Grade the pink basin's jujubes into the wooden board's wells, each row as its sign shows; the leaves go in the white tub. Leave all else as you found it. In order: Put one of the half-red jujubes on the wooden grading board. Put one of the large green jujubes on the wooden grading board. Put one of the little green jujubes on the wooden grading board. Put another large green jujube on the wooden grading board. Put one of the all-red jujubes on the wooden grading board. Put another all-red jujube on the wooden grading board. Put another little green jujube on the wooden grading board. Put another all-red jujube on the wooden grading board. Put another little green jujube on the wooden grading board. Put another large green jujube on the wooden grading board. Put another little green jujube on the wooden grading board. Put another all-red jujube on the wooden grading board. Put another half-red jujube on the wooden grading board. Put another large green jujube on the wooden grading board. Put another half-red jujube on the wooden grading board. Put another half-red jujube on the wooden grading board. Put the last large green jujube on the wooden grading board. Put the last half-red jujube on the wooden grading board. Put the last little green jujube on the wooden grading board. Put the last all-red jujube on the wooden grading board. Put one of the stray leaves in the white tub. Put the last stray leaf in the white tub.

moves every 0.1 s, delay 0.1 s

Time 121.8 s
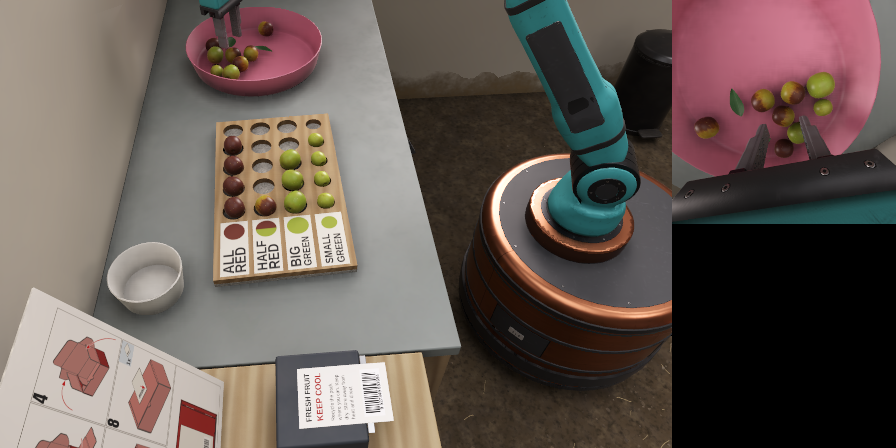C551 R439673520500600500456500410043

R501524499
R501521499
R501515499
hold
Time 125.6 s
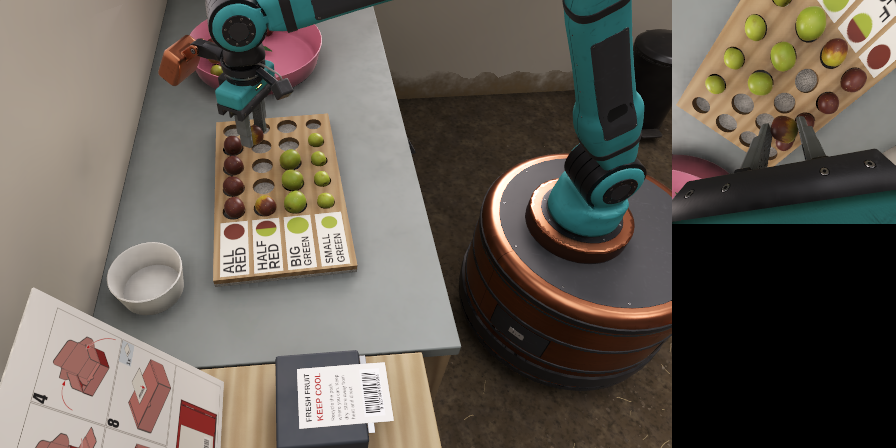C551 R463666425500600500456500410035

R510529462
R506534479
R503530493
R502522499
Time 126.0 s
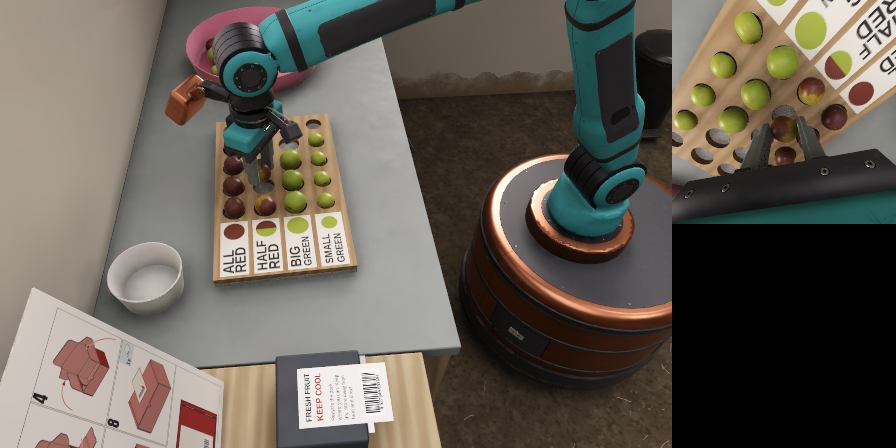C551 R465677415500600501456501410035

hold
R501503501
hold
hold
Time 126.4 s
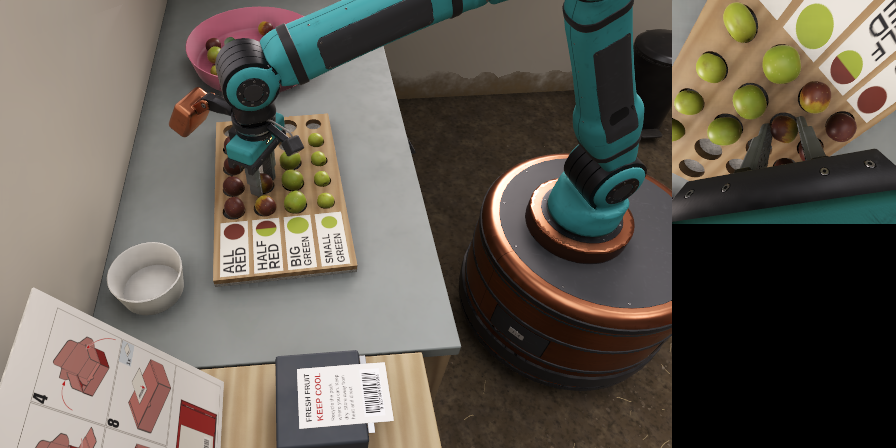C551 R465680415500600501456500410035

hold
hold
R501498503
hold
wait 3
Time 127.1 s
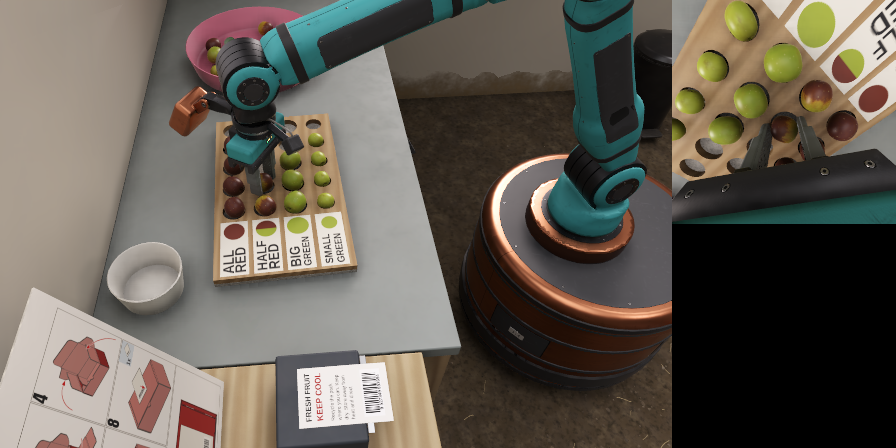C551 R465680415500600501456500410035

R501498501500500500510
R501495501
R501486501
R500475504
R495468519
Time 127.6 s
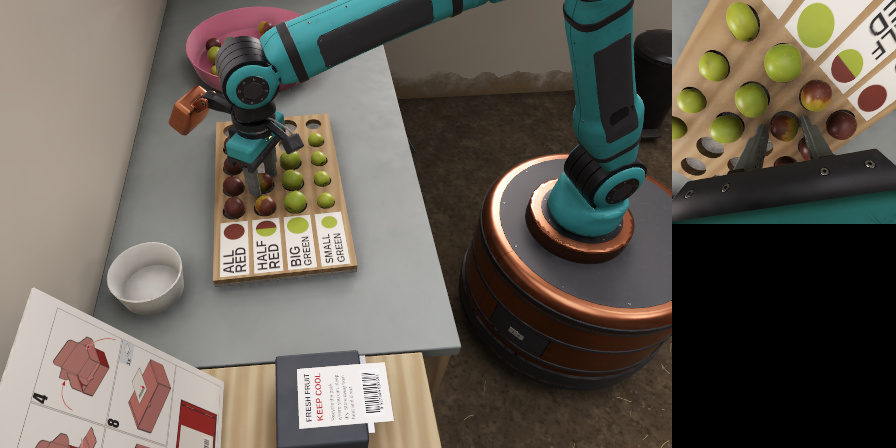C551 R465678415500600501456500410045

R488467537
R483476554500501500500
R479486564500503500500
R479495568500504500500
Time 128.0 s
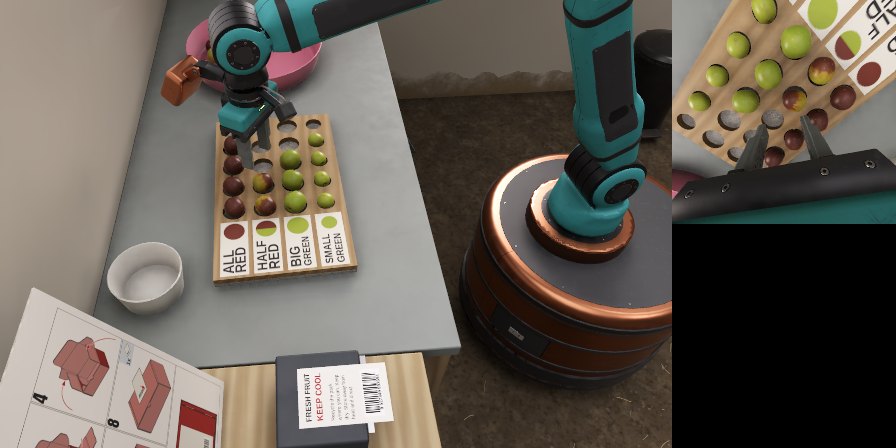C551 R461668428500600500456500410045

R478498569500505500500
R478498569500505500500
R478498569500506500500
R478499569500506500500
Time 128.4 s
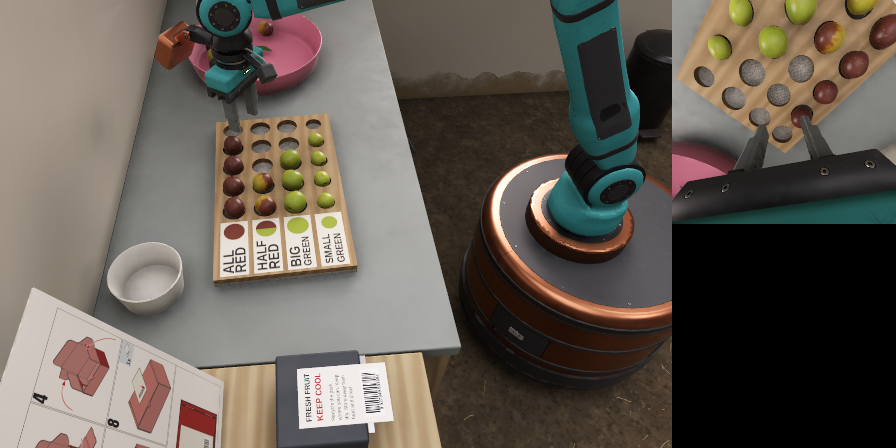C551 R453668451500600500450500413045

R478499569500506500500
R478498569501506501500
R478499569501507501500
R478499569501506500500
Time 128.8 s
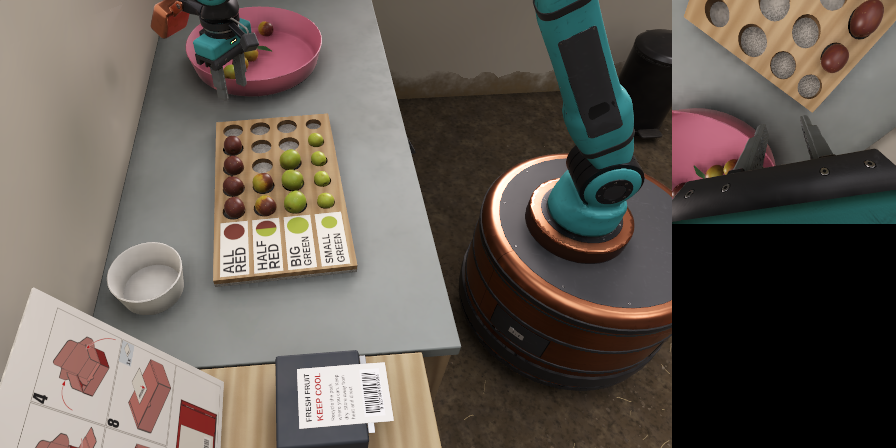C551 R444668474500600500444500417045

R478499569500506500500
R478499569500505500500
R478499568500505500500
R479500566501504500500
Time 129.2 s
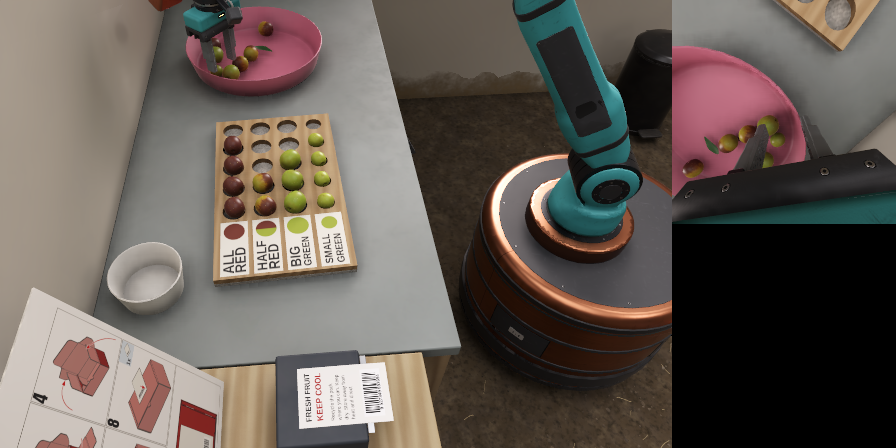C551 R436668498500600499438500421045

R480503561
R485506547
R491507531500501501500
R496505515
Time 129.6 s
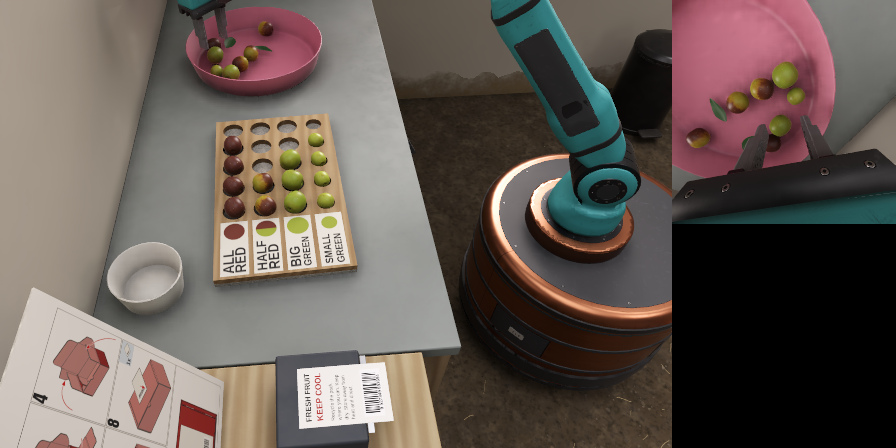C551 R430670518500600500436500423045

hold
hold
hold
hold
hold
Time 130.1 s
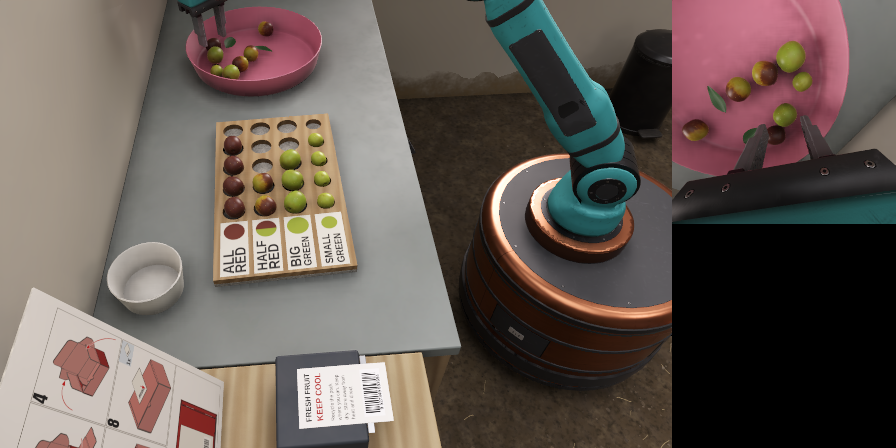C551 R429671520500600500436500424045

hold
hold
hold
R501499498
R501499497
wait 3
R501506499500502500500
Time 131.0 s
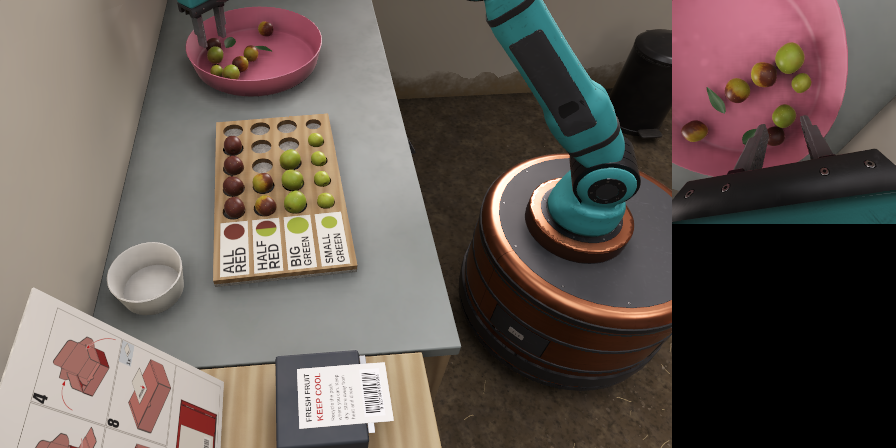C551 R429671520500600500436500423045

R500515499500503500500
R500523499
R501525499500502500500
R501520499
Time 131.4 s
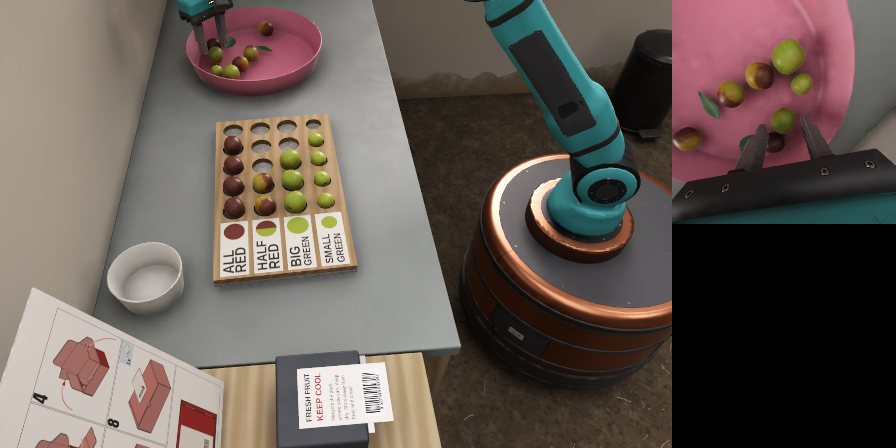C551 R428678520500600500433500425045

R502514499
R501507499
hold
hold
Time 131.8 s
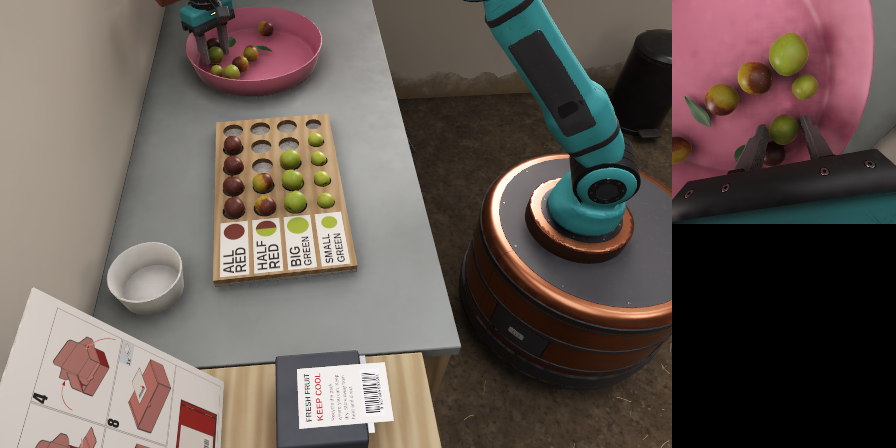C551 R429682520500600500433499426045

hold
R501498499500500500497
hold
R501498499500500500497
hold
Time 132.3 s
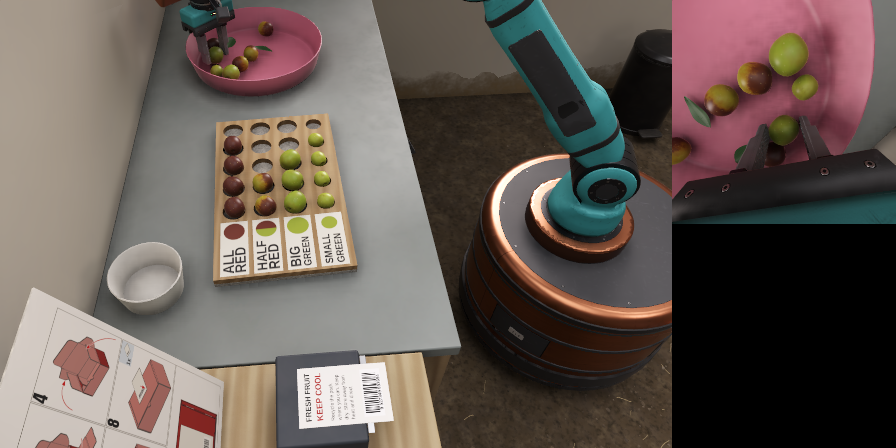C551 R429682520500600499433499426039

R501499499501500500497
hold
R501498499500500500497
hold
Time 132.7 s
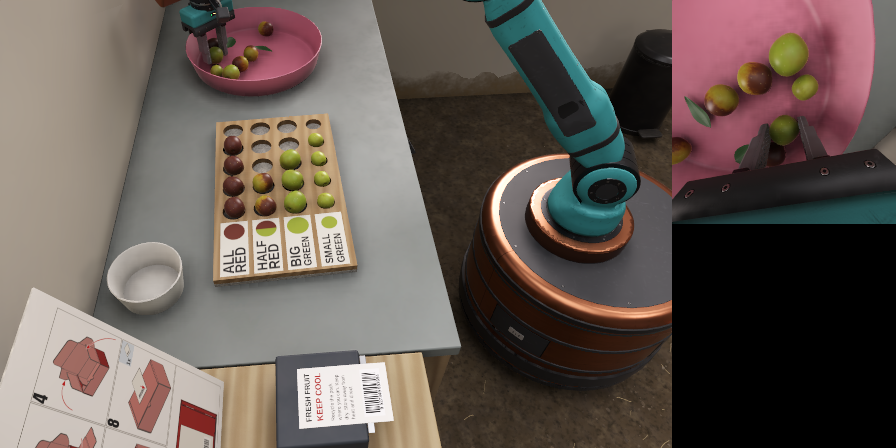C551 R429682520500600500433500426038

R501498500500500500497
hold
hold
hold
R501488499
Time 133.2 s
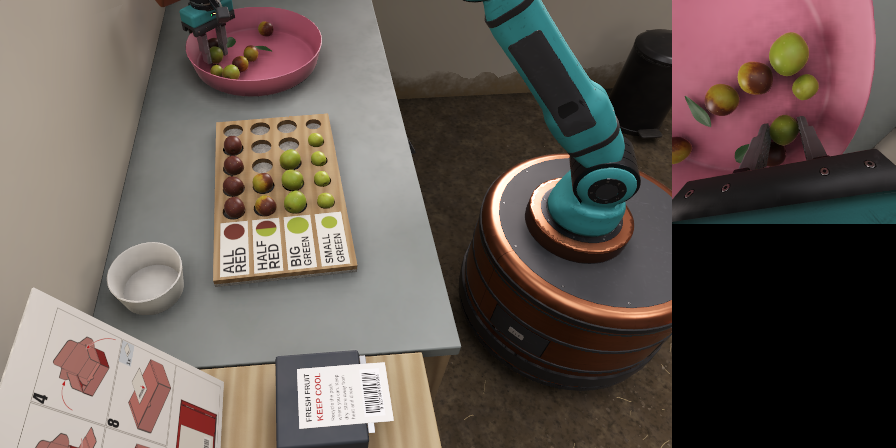C551 R429682520500600500433500426037

R502476497
R506460489
R513453478
R522460463
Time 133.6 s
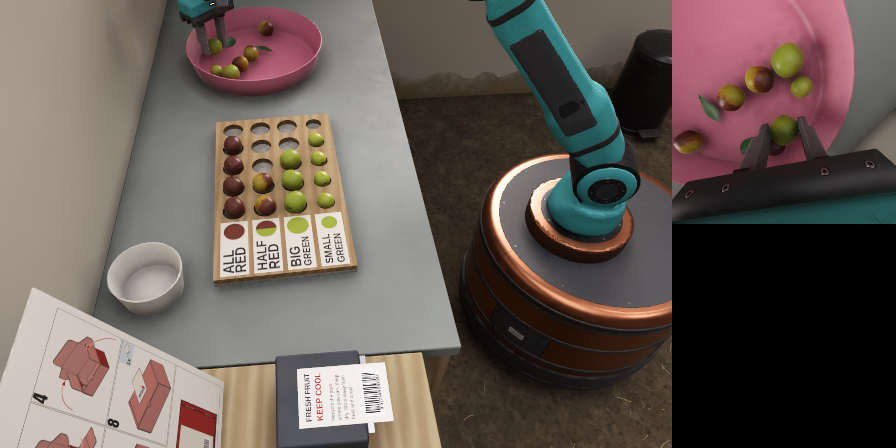C551 R430672517500600500433500426037

R530473451
R535486442
R537493440
R537497439
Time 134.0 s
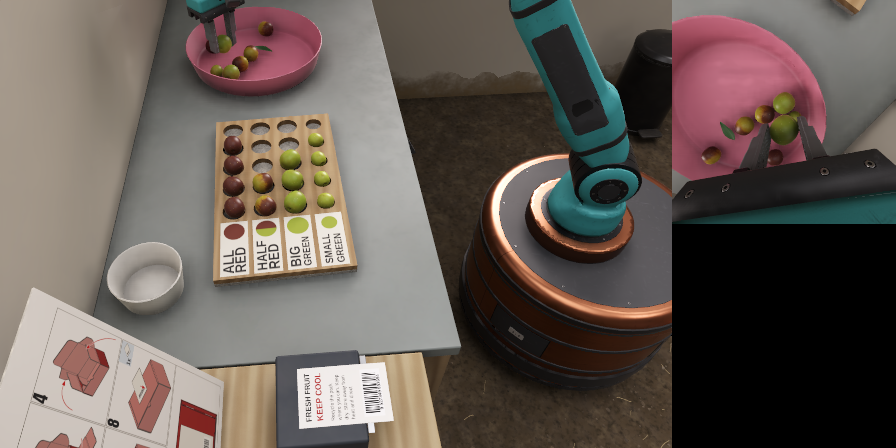C551 R441665499500600500433500426037

R537498439
R537499439
R537498439
R537498439
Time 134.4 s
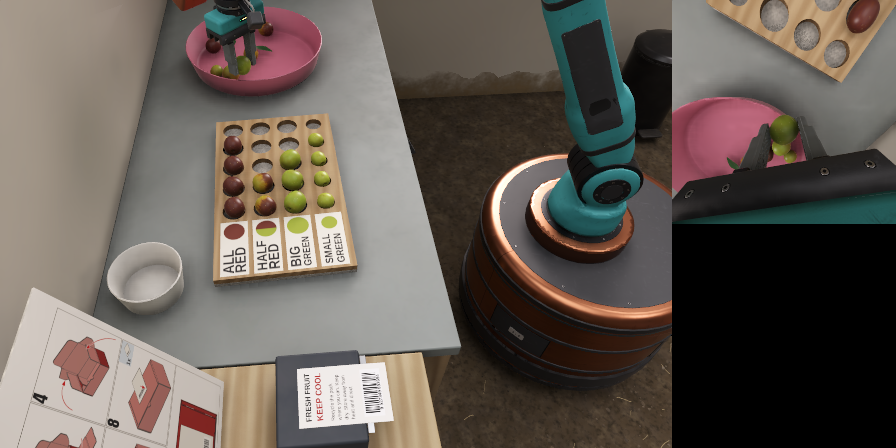C551 R454665479500600500433500426037

R536498440
R537499440
R536502440
R535510442
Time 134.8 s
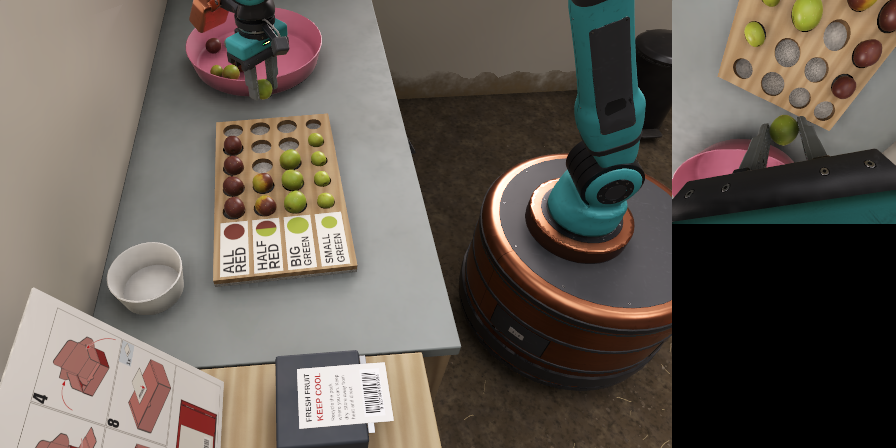C551 R466665458500600501433500426037

R532518448
R524529463
R514534479
R506532492
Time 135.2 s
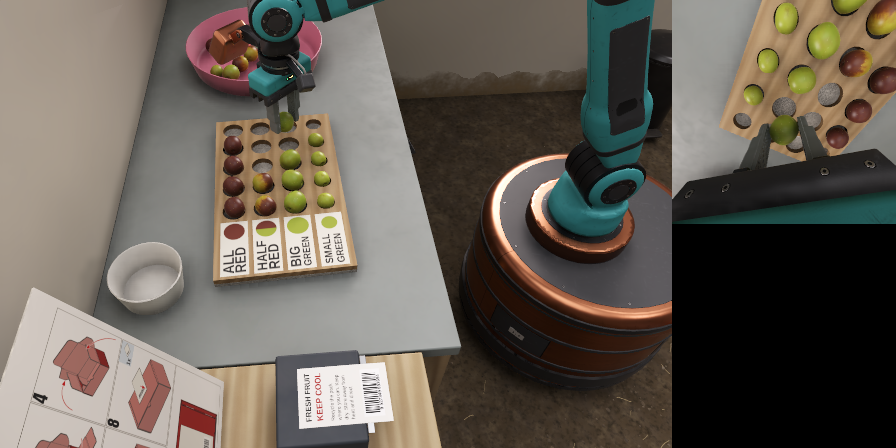C551 R475674444500600501433500426037

R502523498
R501512500
hold
hold
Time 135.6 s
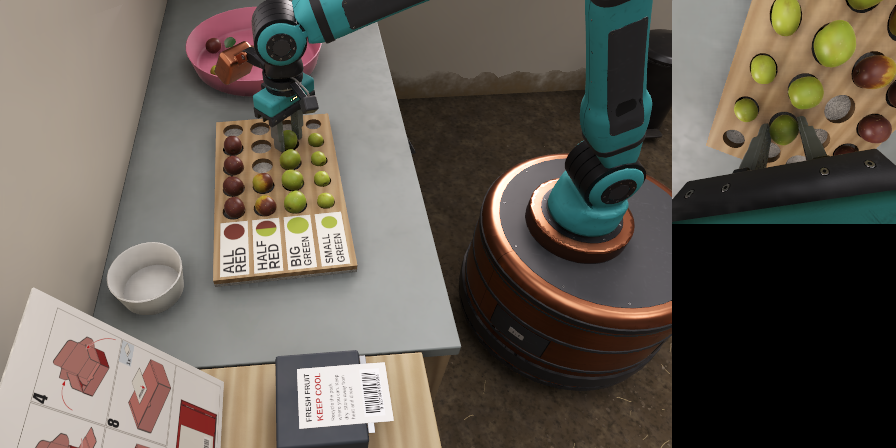C551 R475680443500600500433500426037

hold
hold
hold
R501499501
R501499502
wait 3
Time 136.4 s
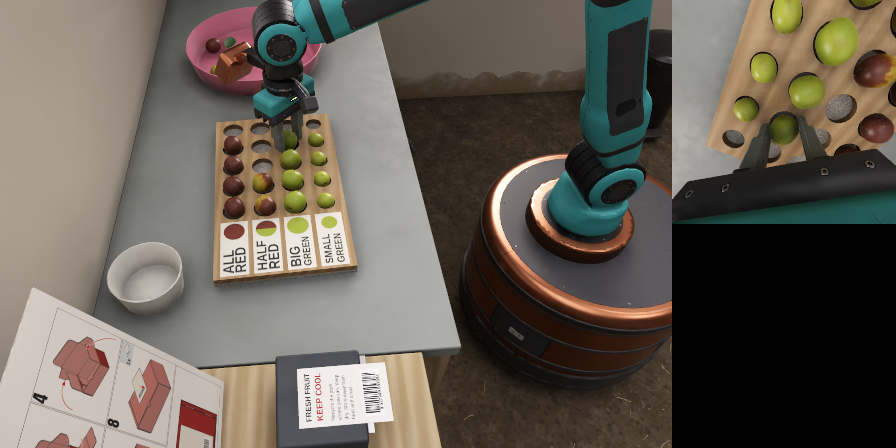C551 R475680444500600500433500426037

R501498500500500500507
R501495500
R501486500
R500476503
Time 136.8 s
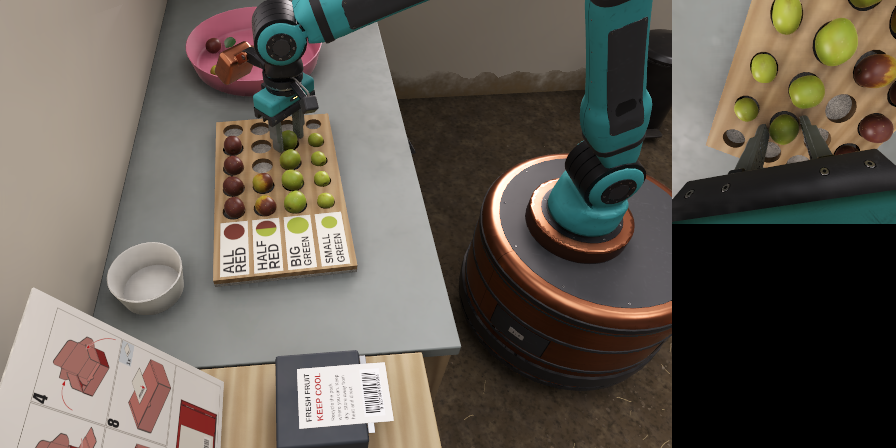C551 R475679443500600500433500426044

R496468517500501500500
R490467534500502500500
R484475552500505500500
R481486561500507500500
